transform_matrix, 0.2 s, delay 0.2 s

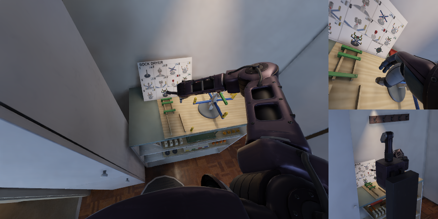R 569 -221 171, 0 -2 -100, 87 -48 1, 21, tips 13 23 105, 20 56 105, 5 56 105, -8 34 56, -18 33 50. Base. Camera 124 -18 704, 59 -12 -80, -20 -98 0
matrix: 0.485 0.875 -0.001 0.569 0.874 -0.485 -0.016 -0.221 -0.014 0.007 -1.000 0.171; gripper: 0.021; thumb: 0.013 0.023 0.105; index: 0.020 0.056 0.105; middle: 0.005 0.056 0.105; ring: -0.008 0.034 0.056; little: -0.018 0.033 0.050
base: 0.000 0.000 0.000

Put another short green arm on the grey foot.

matrix: 0.121 0.993 0.000 0.584 0.993 -0.121 -0.002 -0.142 -0.002 0.000 -1.000 0.107; thumb: 0.013 0.022 0.105; index: 0.020 0.057 0.106; middle: 0.005 0.055 0.105; little: -0.017 0.033 0.050
